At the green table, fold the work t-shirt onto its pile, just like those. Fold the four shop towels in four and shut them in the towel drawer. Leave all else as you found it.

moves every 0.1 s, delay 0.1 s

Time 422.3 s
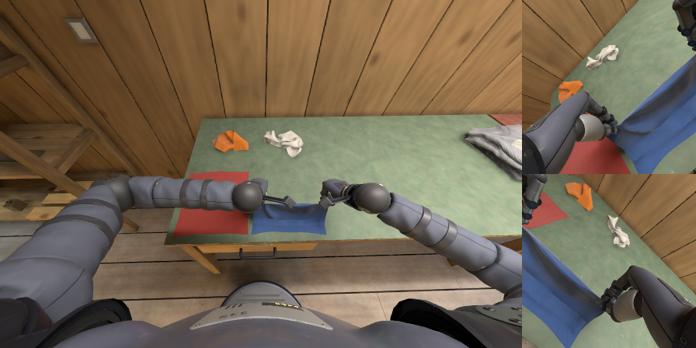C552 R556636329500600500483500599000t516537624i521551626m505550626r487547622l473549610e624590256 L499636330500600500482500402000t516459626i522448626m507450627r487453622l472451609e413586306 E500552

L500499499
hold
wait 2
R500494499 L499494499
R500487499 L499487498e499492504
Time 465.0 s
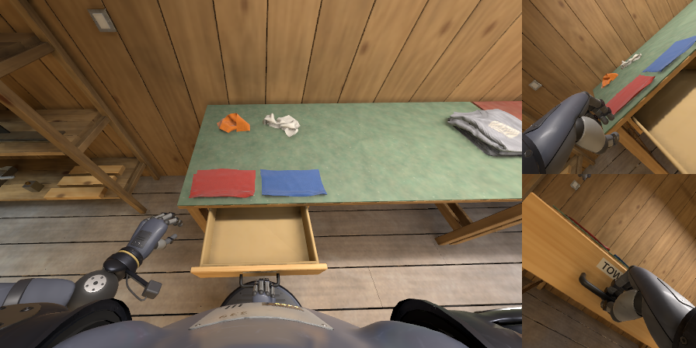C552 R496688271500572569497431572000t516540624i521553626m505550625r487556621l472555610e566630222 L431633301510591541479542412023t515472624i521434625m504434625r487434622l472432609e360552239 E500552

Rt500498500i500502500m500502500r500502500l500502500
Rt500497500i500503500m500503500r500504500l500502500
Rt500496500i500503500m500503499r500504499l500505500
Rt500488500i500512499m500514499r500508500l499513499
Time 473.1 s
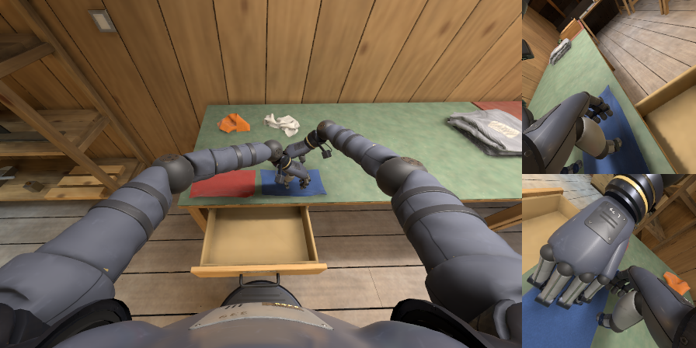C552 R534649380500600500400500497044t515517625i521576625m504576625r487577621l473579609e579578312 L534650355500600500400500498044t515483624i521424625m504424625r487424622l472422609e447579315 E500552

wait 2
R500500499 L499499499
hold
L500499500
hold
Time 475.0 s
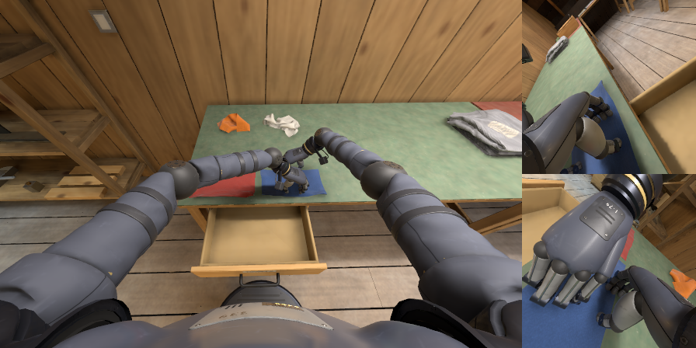C551 R533657380500600500400500497044t515517625i521576625m504576625r487577621l473579609e571582313 L534657354500600500400500497044t515483624i521424625m504424625r487424622l472422609e449583314 E500552

Ri500496501r500495500l499496500 Lt500494500i500504500m500504500l500505500
Rt500506500i500496500m500495500 Lm500504500r500506500
Rt500506500i500494500m500494500r500495500l500496500 Lt500496500i500504500m500504500r500506500l500505500
Rt500505500i500494500m500494500r500495500l500495500 Lt500496500i500504500m500504500r500506500l500505500
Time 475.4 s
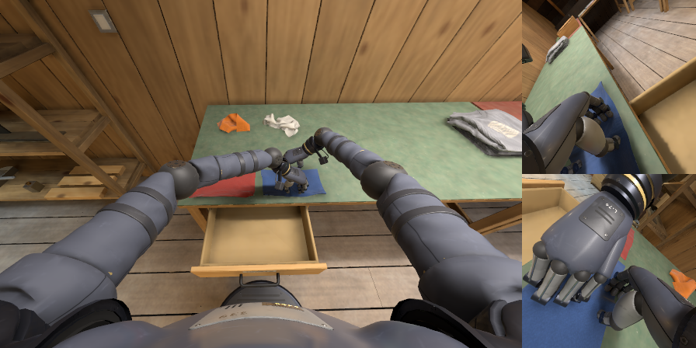C551 R533657380500600500400500497034t515522625i521572625m504571625r487572621l472575609e571582313 L534657354500600500400500497035t515477624i521428625m504428625r487430622l472427609e449583314 E500552

Rt500505500m500495500 Lm500504500r500506500l500505500
Rt500506500i500494500m500495500r500496500l500495500 Lt500496500i500504500m500504500r500506500l500505500
Rt500506500i500494500m500495500r500496500l500495500 Lt500496500i500504500m500504500r500506500l500505500
R500503499t499506500i500494500m500495500r500496500l500495500 Lt500496500i500504500m500504500r500506500l500505500
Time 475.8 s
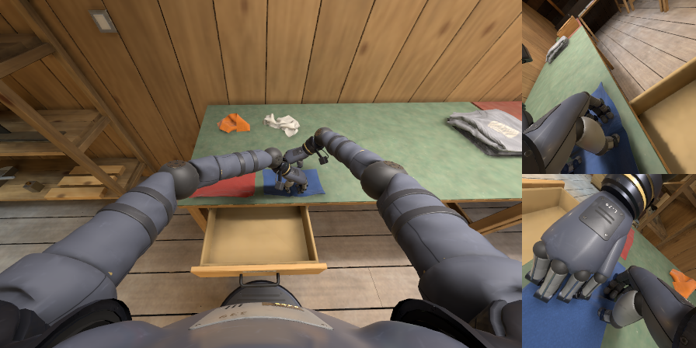C551 R533657380500600500400500497024t516526625i521566626m504565625r487567621l472570609e571582313 L534657354500600500400500497028t515474624i521431625m504432625r487437622l472433609e449583314 E500552

Rt499506500i500493500m500495500r500496500l500494500 Lt501495500i500504500m500504500r500506500l500506500
Rt500507500i500493500m500495500r500496500l500494500 Lt501495500i500504500m500504500r500506500l500506500
Rt500507499i500493499m500495500r500496500l500494500 Lt501495500i500505500m500504500r500506499l500506500
Rt500508499i500493499m500495500r500495500l500494500 Lt500495500i500505500m500504500r500507499l501506500
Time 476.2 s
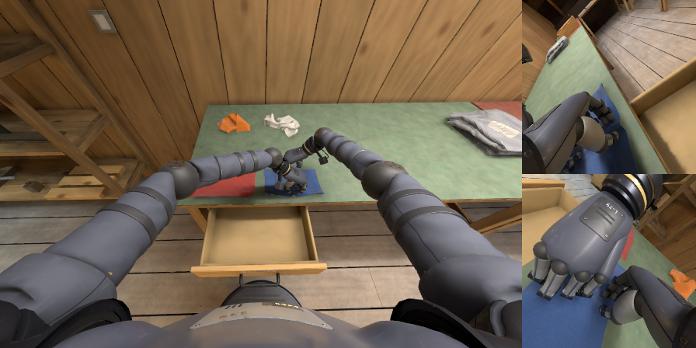C551 R533657380500600500400500497012t515532625i522558626m504559626r487562621l472562609e571582313 L534657354500600500400500497020t515470625i521434625m504437625r487443622l472440609e449583314 E500552

Rt500508499i499493499m500495500r500495500l500494500 Lt500495500i500505500m500504500r500506500l501506500
Rt500505500m500495500r500495500l500494500 Lt501494500i500506500m500504500r501505500l500506500
Rt500502499i500494499m500494500r500495500l500494500 Lt501494500i500506500m500504500r501505500l500506500
Ri500493499m500494500r500495500l500494500 Lt501494500i500506500m500505501l500505500
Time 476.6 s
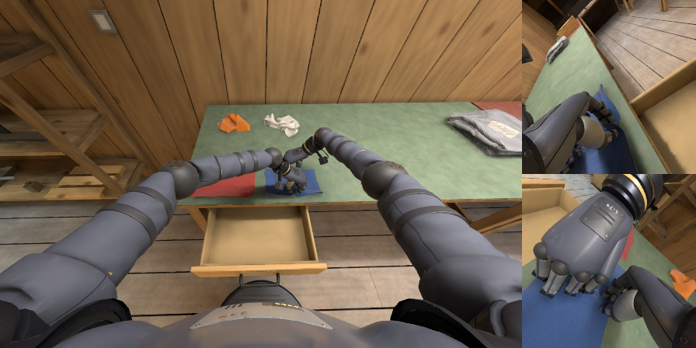C551 R533657380500600500400500497005t515534626i521554626m504554626r487556621l472555610e572582313 L534657354500600500400500497010t514466625i521440626m504442625r487449622l472447609e449583314 E500552

Rm500493499r500495500l500495500 Lt501493499i500507499m500505500
Rt500512497i499495498m500498498r500493500 Lt501492499i500508499m500505500
Rt502526492i499490496m501495497r500495500 L499503500i500507499m500506499
Rt504538484i498485493m501493495 Lt500496499i500507499m500506499
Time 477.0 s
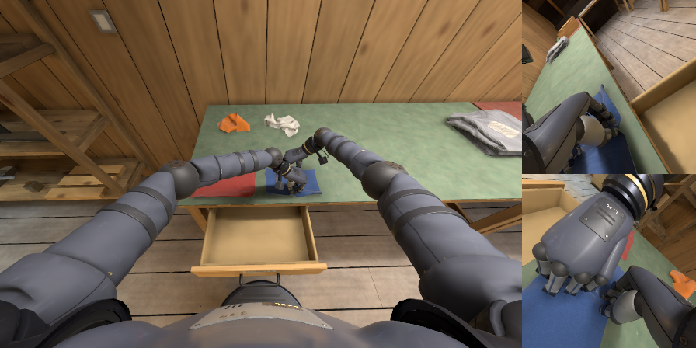C551 R533657380500600500400500497002t515533625i521549625m504551625r487548622l472549610e572582313 L534657354500600501400500497003t515463626i521445626m504446626r487451623l472451609e449583314 E500552

Rt504540481i498483491m501491495 Lt500495499i500504499m500502499
Rm500490495 Lt501481494i499509496m500505497
Ri498482491 Lt503468487i499515493m501508495
Lt505460480i498520490m501511494
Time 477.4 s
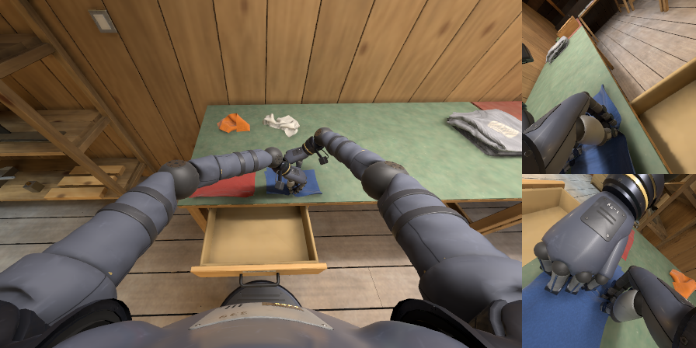C551 R533657380500600500400500497000t515536625i521551626m503551625r487547622l472549610e572582313 L534657354500600501400500497001t514462626i521447626m504447626r488452622l472451609e449583314 E500552

Li498520491
Rt505537482
hold
hold
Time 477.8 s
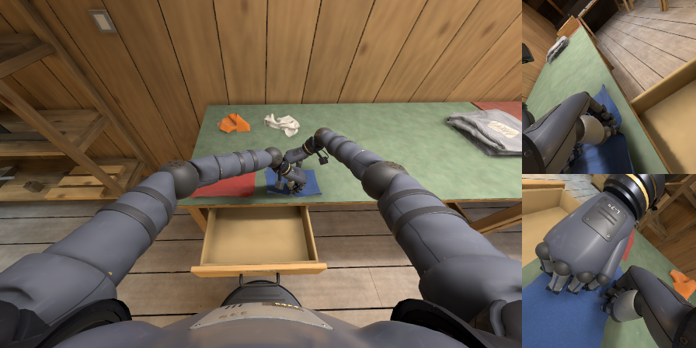C551 R533657380500600500400500497000t515536625i520552626m502551625r487547622l472549610e572582313 L534657354500600501400500497000t514460625i521447626m504448625r488452622l472451609e449582314 E500552

hold
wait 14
R501497502 L500498500
R501491502 L500491500
R501482501 L500483500
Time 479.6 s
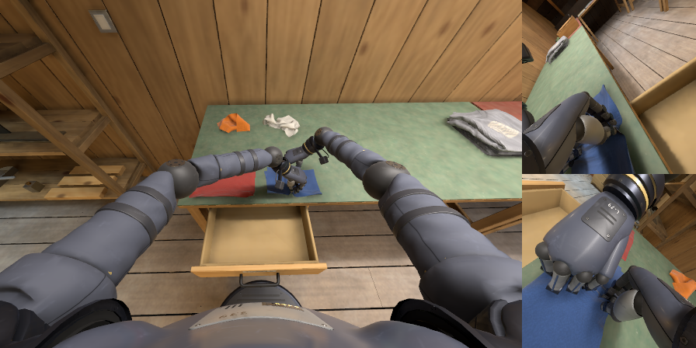C551 R533656380500600500400500497000t515537625i520552626m502551625r487547622l472549610e572582313 L534656354499600500400499498000t514459625i521447626m504448625r488452622l472451609e449582314 E500552

R500476500e518486500 L500476499
R500475499 L500475498
R500479499 L500479499
R500485500 L499485500
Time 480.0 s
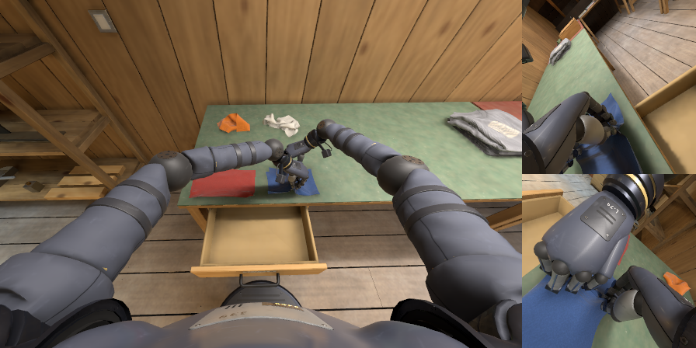C551 R533646380500600500400500497000t515537625i520552626m502551625r487547622l472549610e580576313 L534646354499600500400499498000t514459625i520447626m504448625r488452622l472451609e445576317 E500552

R501489501 L500490500
R500494501 L500495500
L500498499
hold
